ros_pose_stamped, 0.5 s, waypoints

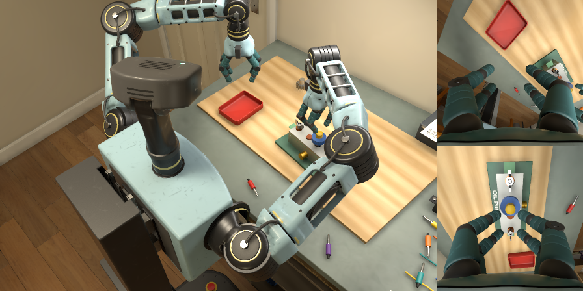R 524 -4 156, 0 0 -100, -100 9 0, 25, tips 19 -22 131, 19 20 130, -19 20 130, -19 -20 130. L 448 230 243, -1 0 -100, 70 -71 -1, 50, tips 19 33 131, 19 -33 132, -19 -33 132, -19 33 131. Base. Camera -168 -531 1033, 37 56 -75, 77 -63 -9
right_pose: {position: {x: 0.5242, y: -0.0037, z: 0.1561}, orientation: {x: 0.673, y: -0.740, z: 0.000, w: 0.001}}
right_gripper: {position: 0.0254}
right_thumb: {thumb_x: 0.0187, thumb_y: -0.0217, thumb_z: 0.1307}
right_index: {index_x: 0.0186, index_y: 0.0198, index_z: 0.1303}
right_middle: {middle_x: -0.0186, middle_y: 0.0197, middle_z: 0.1303}
right_ring: {ring_x: -0.0186, ring_y: -0.0199, ring_z: 0.1303}
left_pose: {position: {x: 0.4476, y: 0.2295, z: 0.2431}, orientation: {x: -0.926, y: -0.378, z: 0.003, w: 0.003}}
left_gripper: {position: 0.0497}
left_thumb: {thumb_x: 0.0186, thumb_y: 0.0325, thumb_z: 0.1314}
left_index: {index_x: 0.0186, index_y: -0.0334, index_z: 0.1315}
left_middle: {middle_x: -0.0186, middle_y: -0.0334, middle_z: 0.1315}
left_ring: {ring_x: -0.0186, ring_y: 0.0335, ring_z: 0.1315}
base: {forward: 0.0000, left: 0.0000, turn_left: 0.000}

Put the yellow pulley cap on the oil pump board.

right_pose: {position: {x: 0.5239, y: -0.0036, z: 0.1554}, orientation: {x: 0.673, y: -0.740, z: 0.001, w: 0.001}}
right_gripper: {position: 0.0305}
right_thumb: {thumb_x: 0.0187, thumb_y: -0.0234, thumb_z: 0.1310}
right_index: {index_x: 0.0186, index_y: 0.0234, index_z: 0.1311}
right_middle: {middle_x: -0.0186, middle_y: 0.0229, middle_z: 0.1311}
right_ring: {ring_x: -0.0186, ring_y: -0.0232, ring_z: 0.1312}
left_pose: {position: {x: 0.5277, y: 0.1543, z: 0.1587}, orientation: {x: -0.760, y: -0.650, z: -0.001, w: 0.002}}
left_gripper: {position: 0.0459}
left_thumb: {thumb_x: 0.0186, thumb_y: 0.0312, thumb_z: 0.1313}
left_index: {index_x: 0.0186, index_y: -0.0312, index_z: 0.1315}
left_middle: {middle_x: -0.0186, middle_y: -0.0312, middle_z: 0.1315}
left_ring: {ring_x: -0.0186, ring_y: 0.0313, ring_z: 0.1314}
base: {forward: 0.0000, left: -0.0002, turn_left: 0.000}
